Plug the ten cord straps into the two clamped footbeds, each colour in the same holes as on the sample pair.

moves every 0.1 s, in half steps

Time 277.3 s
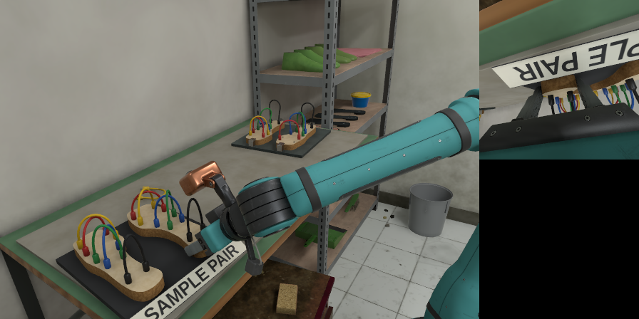C523 R474615404442564550435499424064

R506498514
R508498521501498499500
R508498527501498499500
R509498531
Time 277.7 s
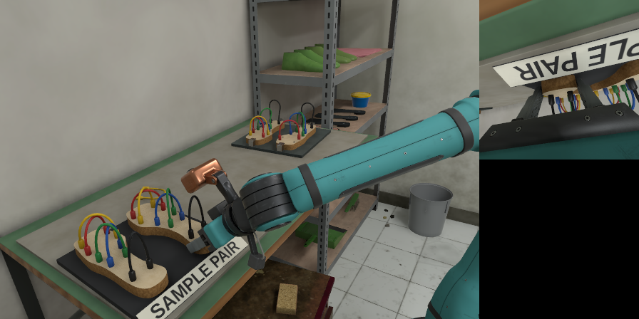C523 R474615408441564548437500422064

R509500531
R509500534501502501500
R508500532
R508500532500502500500
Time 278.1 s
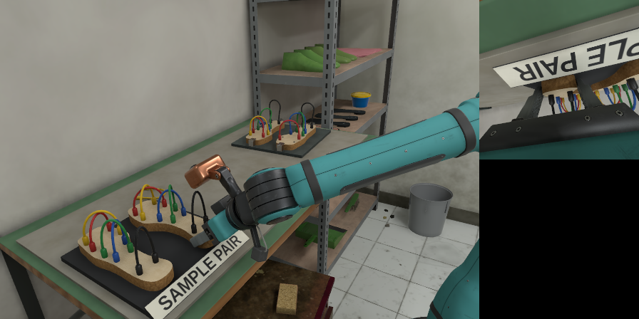C523 R475615412440564547438500421063

R508500527500502500500
R506500522
R505500515
hold
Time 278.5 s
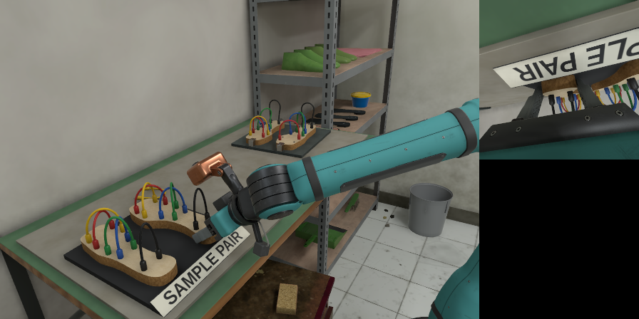C523 R476615415439564547439500421063

hold
R503500506
hold
hold
R503500506501504499517
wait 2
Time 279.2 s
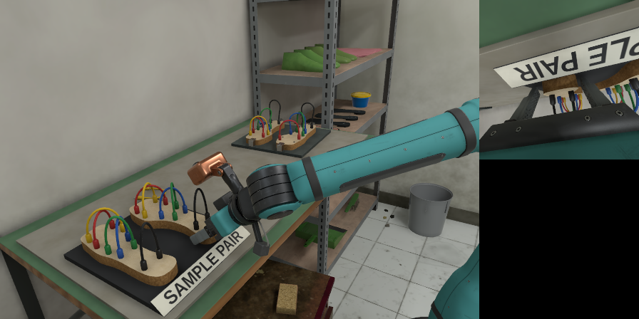C523 R476615416440564547438500421080

hold
R506494497
R511488494
R520478488
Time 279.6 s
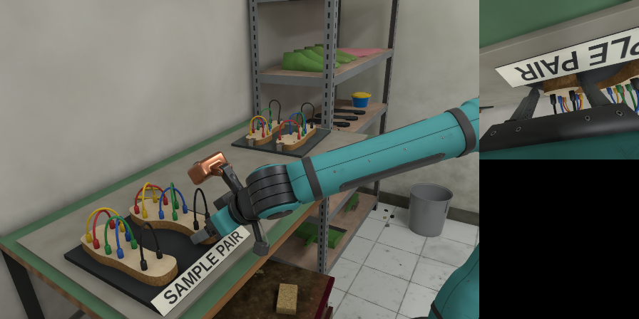C523 R477615416440564548438500422080

R529468484
R536458485
R541452492
R538452503
